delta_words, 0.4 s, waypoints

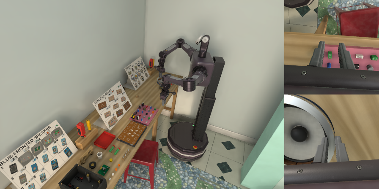R 253 1037 1921, 0 100 0, -55 0 84, 14. L 240 1034 1358, 0 100 0, -46 0 -89, 26. Base. Camera 1964, 2 57 82, 100 -3 0

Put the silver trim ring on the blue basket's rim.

R down 14 tipaway 0 close 14 L left 1 B500500500
